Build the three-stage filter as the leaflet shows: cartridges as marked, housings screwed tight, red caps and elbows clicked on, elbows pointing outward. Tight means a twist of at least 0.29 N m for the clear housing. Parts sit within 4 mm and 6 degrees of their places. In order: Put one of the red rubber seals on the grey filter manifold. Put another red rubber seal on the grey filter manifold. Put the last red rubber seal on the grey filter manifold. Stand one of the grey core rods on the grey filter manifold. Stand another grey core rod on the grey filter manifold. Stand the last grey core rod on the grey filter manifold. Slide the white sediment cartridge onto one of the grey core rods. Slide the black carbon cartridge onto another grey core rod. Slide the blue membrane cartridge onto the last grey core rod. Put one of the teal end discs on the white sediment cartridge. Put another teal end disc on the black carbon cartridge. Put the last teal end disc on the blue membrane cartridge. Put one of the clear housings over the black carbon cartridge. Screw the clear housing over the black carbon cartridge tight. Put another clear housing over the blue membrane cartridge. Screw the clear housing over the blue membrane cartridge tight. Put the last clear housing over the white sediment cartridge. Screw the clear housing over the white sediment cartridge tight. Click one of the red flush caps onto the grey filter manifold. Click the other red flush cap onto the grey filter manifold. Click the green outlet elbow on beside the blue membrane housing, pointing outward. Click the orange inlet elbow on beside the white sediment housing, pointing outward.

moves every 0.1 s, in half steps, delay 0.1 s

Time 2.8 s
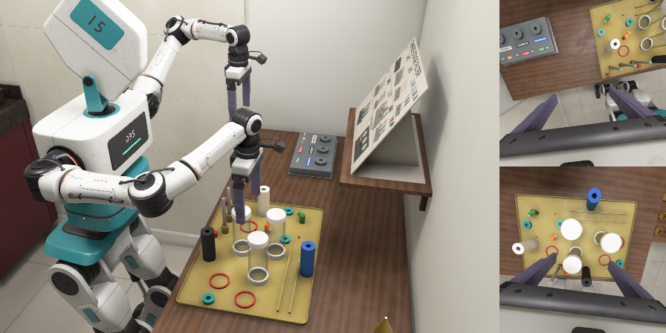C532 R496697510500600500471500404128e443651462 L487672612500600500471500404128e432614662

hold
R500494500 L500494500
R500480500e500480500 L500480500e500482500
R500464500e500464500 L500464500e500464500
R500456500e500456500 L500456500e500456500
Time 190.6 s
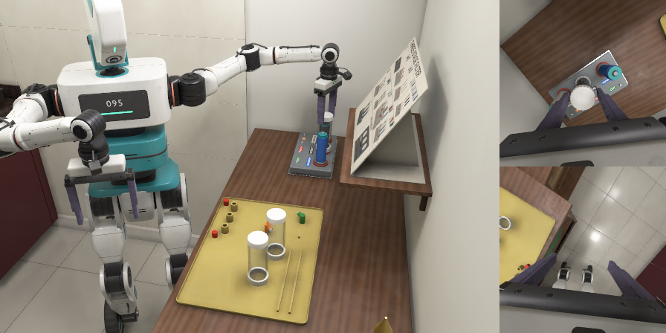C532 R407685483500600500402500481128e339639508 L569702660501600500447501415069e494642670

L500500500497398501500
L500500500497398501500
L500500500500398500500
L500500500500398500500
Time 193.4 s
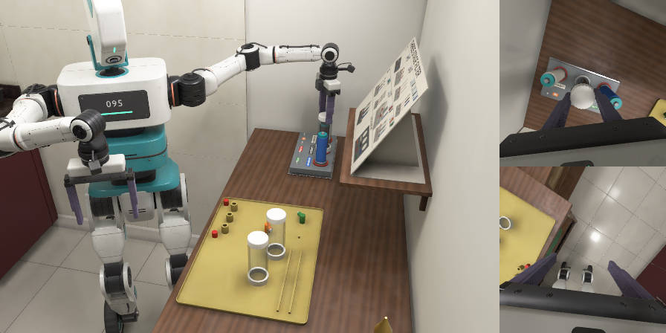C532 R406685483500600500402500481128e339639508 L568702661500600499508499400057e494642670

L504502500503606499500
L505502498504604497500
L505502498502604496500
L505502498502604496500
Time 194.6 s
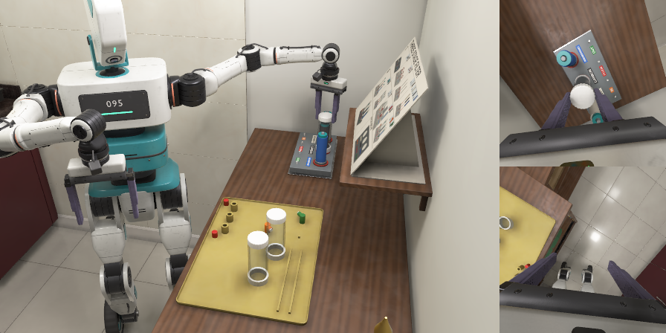C532 R407685483500600500402500481128e339639508 L569702661500600501421500561057e495643669

L500502496498596499500
L500502496498560499500
hold
hold
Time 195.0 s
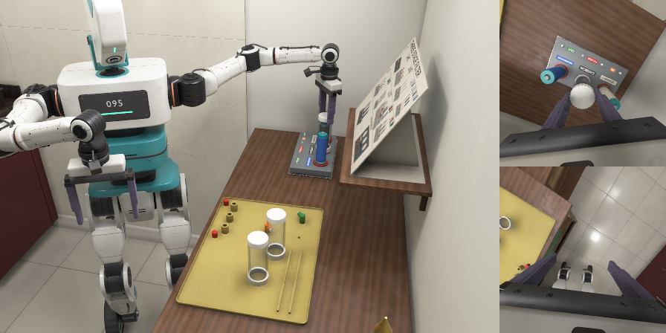C532 R407685483500600500402500481128e339639508 L569703661501600501466500594057e494643670

hold
L499502497497494501515
L501502498497482501512
L501502498498448499500
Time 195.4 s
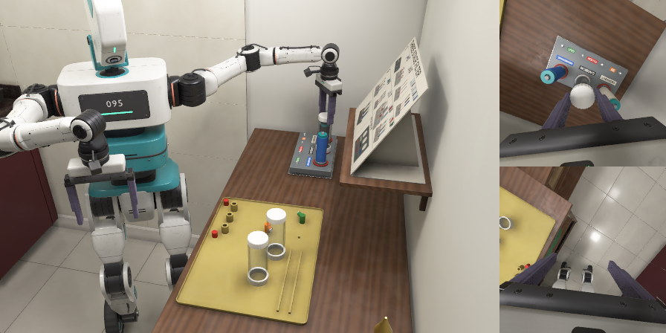C532 R407685483500600500402500481128e339639508 L569703661501600501463500593057e494643670

L501502498498416499500
L501500498498400499500
L500500500498396499500
L500500500498398499500
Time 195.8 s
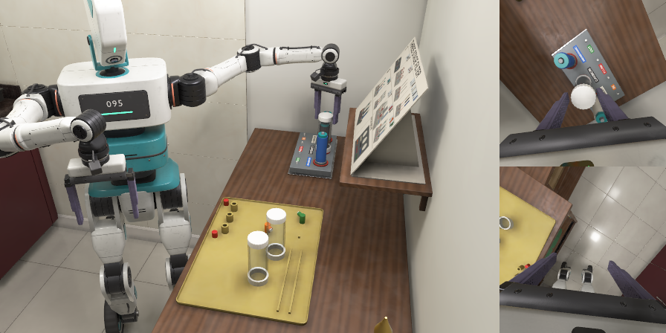C532 R407685483500600500402500481128e339639508 L569703661501600501410501544069e494643670

L500500500497398501500
L500500500497398501500
L500500500500398500500
L500500500500398500500
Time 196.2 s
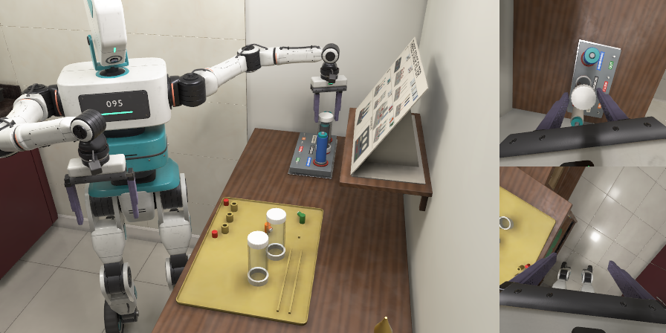C532 R407685483500600500402500481128e339639508 L569703661501600500403501477069e494643669

L500500500498398499500
L500500500498398499500
L500500500499398502500
L500500500499398502500
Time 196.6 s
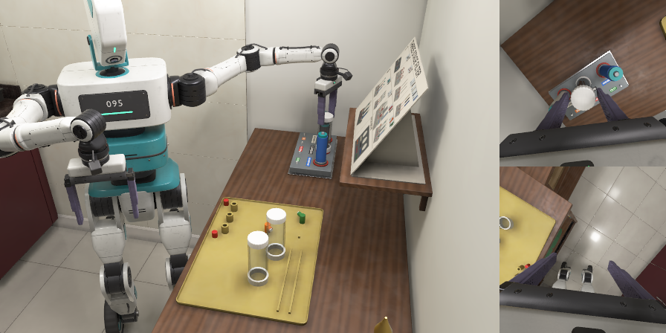C532 R407685483500600500402500481128e339639508 L569703661501600500448501415069e494643670

L500500500498400499500
L500500500498400499500
L500500500498398499500
L500500500500398500500e500492500
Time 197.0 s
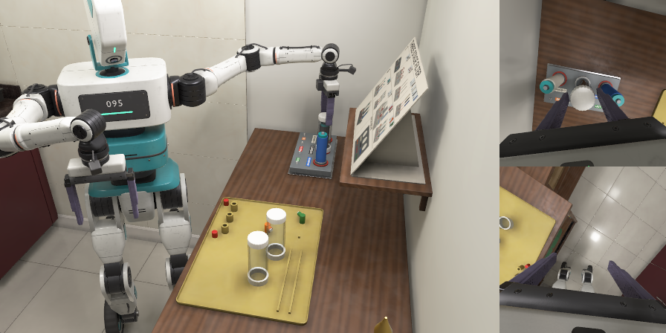C532 R407685483500600500402500481128e339639508 L570703661502600500532499405069e494643670

L500500500499398502500
L500500500497398501500
L498500499498398499500
L500500500498398499500
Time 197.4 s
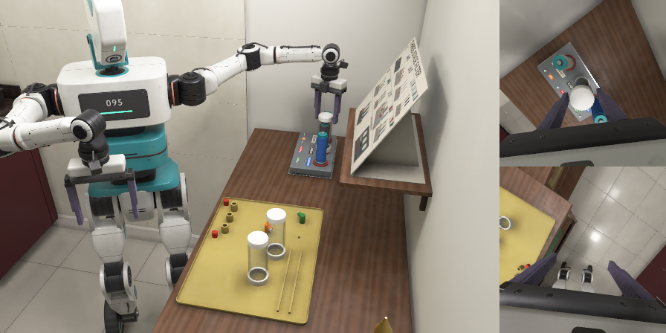C532 R407685483500600500402500481128e339639508 L569703661501600500585499447069e495641669

L500500500498398499500
L500500500500398500500
L500500500500398500500
L500500500498398499500
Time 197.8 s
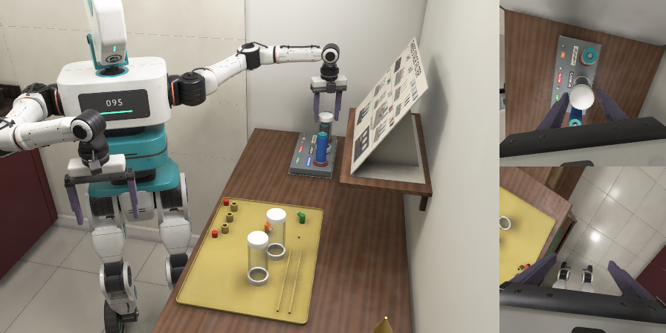C532 R407685483500600500402500481128e339639508 L569703661501600501597499523069e494641669

L500500500498404499483
L500500500500436500500
L500500500500478500500
L500500500500536500500
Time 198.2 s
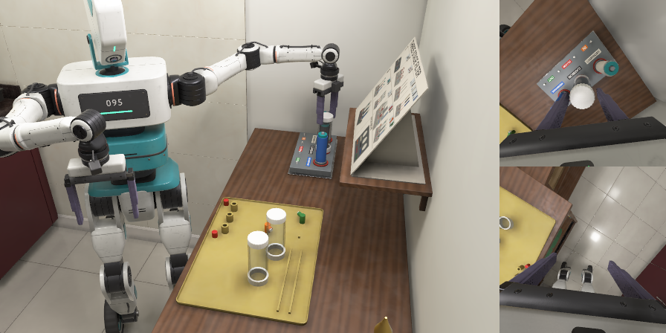C532 R407685483500600500402500481128e339639508 L569703661501600500569499572068e494641669

L500500500500582500500
L501500503501600498500
L503500504501604498500
L503500504503604499493
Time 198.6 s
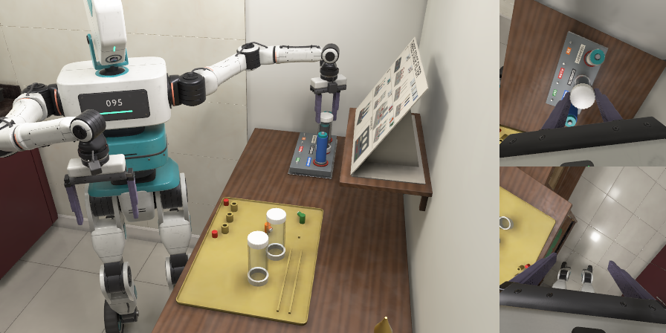C532 R407685483500600500402500481128e339639508 L569703660501600500598499521057e494641670

L503500504503604499500
L505500503503604499500
L505500503501604498504
L505500503503604499500
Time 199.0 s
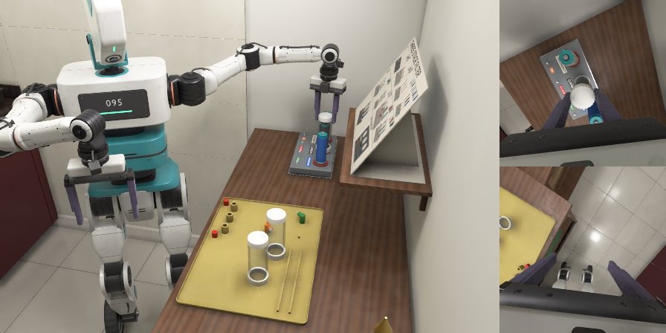C532 R406685483500600500402500481128e339639508 L569703660500600500584499445057e494642670

L507500503503604499500
L508500502503604499500
L508500502502604496500
L508500502502604496500
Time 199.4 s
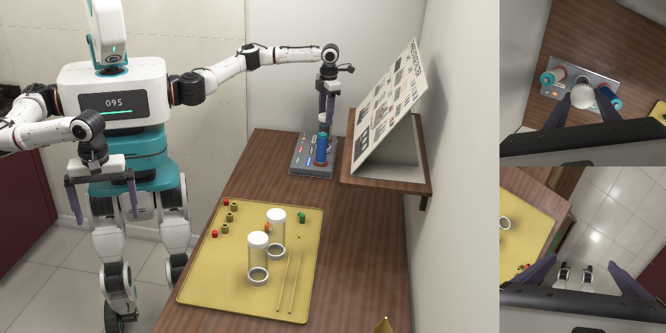C532 R406685483500600500402500481128e339639508 L568703661500600499510499401057e494642670

L509500500502604496500
L509500500502606496500
L508500497502606496500
L508500497502604496500
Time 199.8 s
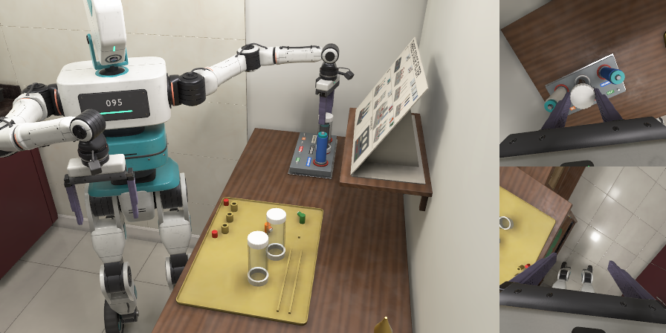C532 R406685483500600500402500481128e339639508 L568703661500600499444499417057e494642670

L508500497502604496500
L508502497502604496500
L506502496502604496500
L506502496502606496500
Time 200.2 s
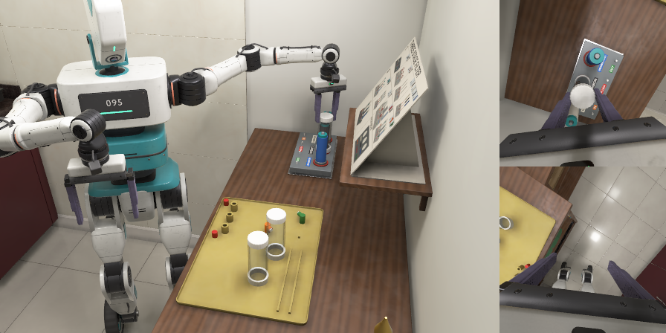C532 R407685483500600500402500481128e339639508 L569703661500600500402500481057e495643669

L504502495500602496500
L504502495499584497500
L504502495499564497500
L503500495499554497500
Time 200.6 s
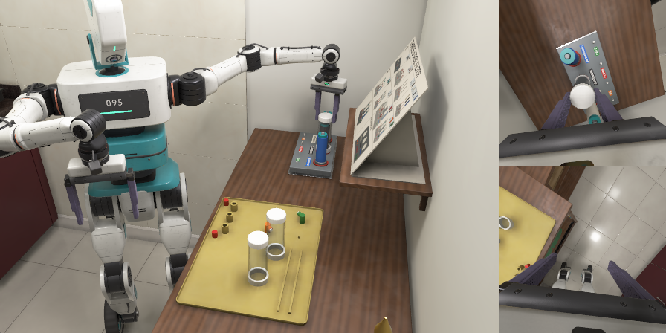C532 R407685483500600500402500481128e339639508 L569703661500600501412500548057e495643669

L503500495499552497500
L502500496498554499500
L502500496498550499500
L502500496498530499500
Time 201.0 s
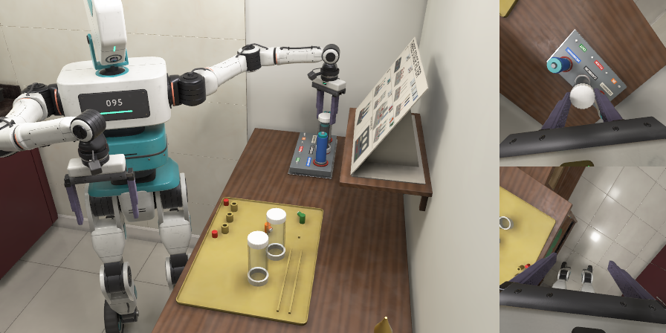C532 R407685483500600500402500481128e339639508 L569703661500600501441500580057e495643669

hold
L502500496498506499500
hold
L502500496498506499514
L502500496498506499512
hold
